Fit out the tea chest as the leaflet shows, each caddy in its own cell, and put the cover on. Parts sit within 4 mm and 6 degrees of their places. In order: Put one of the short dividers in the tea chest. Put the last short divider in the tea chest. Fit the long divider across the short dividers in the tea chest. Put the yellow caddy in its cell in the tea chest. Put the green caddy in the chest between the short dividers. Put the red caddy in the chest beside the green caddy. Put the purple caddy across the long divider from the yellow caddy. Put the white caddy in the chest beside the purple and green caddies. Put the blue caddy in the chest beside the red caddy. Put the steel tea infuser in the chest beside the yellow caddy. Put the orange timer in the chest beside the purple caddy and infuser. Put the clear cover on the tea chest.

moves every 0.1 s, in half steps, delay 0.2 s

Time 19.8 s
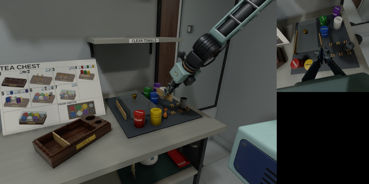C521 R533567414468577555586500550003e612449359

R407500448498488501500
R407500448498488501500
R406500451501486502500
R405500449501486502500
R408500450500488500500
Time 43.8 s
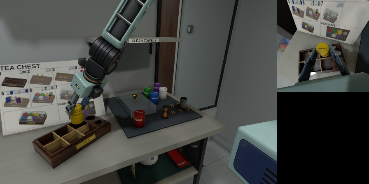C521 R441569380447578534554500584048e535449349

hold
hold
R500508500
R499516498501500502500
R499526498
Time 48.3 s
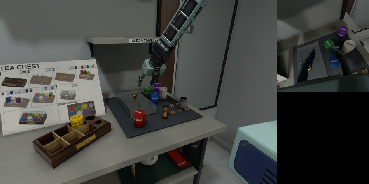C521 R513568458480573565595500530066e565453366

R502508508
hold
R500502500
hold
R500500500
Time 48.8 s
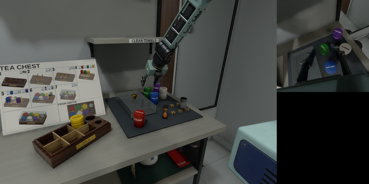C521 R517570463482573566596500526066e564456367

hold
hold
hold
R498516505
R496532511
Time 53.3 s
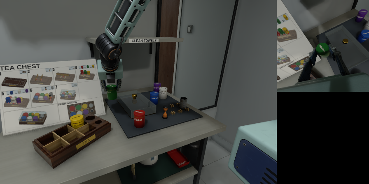C521 R464562418487573568598500519048e526448341

R439486410
R439486410500504500500
R438486408
R438486408500502500500
R439488410500504500500
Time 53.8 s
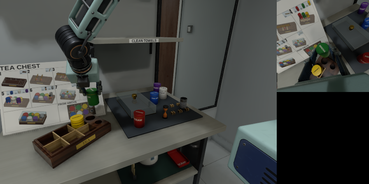C521 R449558395489573568599500516048e519448332

R443492412
R448504423500502500500
R457516436501502502500
R474536462
R490548485
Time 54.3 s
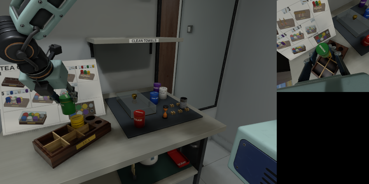C521 R433556371491573568599499513048e510453322

R498548501
R501542502
R500530500
R500516500
R500506500
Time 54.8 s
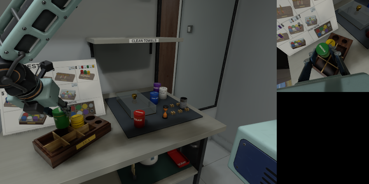C521 R430567366492573568599500512048e504462320

hold
hold
hold
hold
R502506499
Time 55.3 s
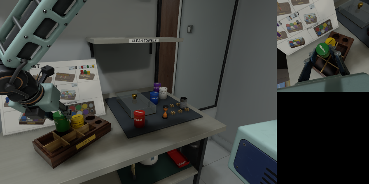C521 R430570366491573568599500513048e504463320

R502514499
R500518500
R500520500
R500524500
R500530500
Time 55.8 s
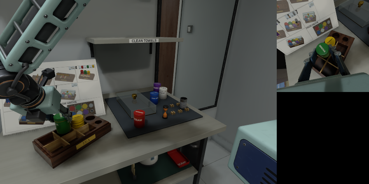C521 R430573366491573568599500513048e503465320

R500530500
R499526498
R499518498
R500512500
hold
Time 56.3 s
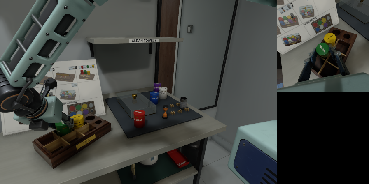C521 R430580366491573568599500513048e501470319

hold
hold
hold
R500502500500500500514
hold
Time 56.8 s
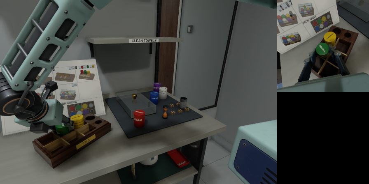C521 R430581366491573568599500513048e501471319

hold
hold
R500488496
R501470488
R507452483500498500500
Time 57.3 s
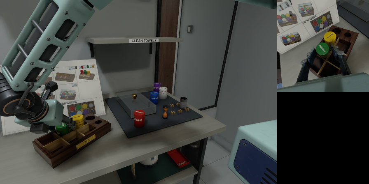C521 R430581366491573568599500513062e501471319

R519444484499494498500
R538452496496488497500e535428503
R561468514494480496500
R581480529493472495512
R591490535492468493500
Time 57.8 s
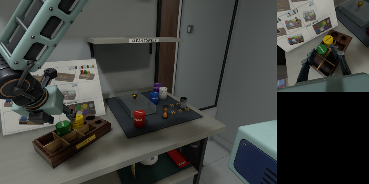C521 R434570363488573567598500518062e506458319

R592498537490468494500
R595500538489466492500
R597500538489466492500
R597502538489466492500
R597502538490466494500
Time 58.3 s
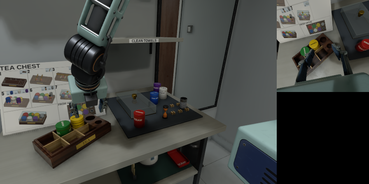C521 R458567372473579555589497546074e524439327

R597502537490466494500
R597502537492464493500
R595502538492464493500
R590502538490468494500
R584500534490470494500
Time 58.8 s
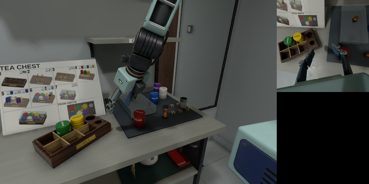C521 R485567382463585538569497573074e548431340

R568502529493474495500
R548504521496482497500
R527508513497490499500
R510510506
R499508503
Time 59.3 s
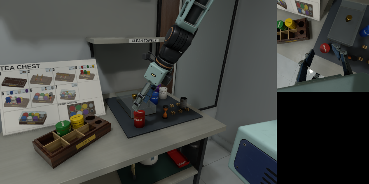C521 R505568390460589522548500588074e571431349

hold
hold
hold
hold
hold
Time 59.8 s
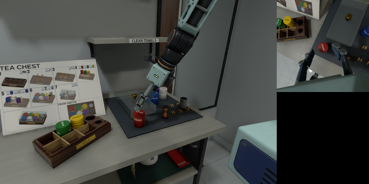C521 R506570391460589521546500589074e572432351

R495522503
R489542505
R489548505
R491540504
R495528503
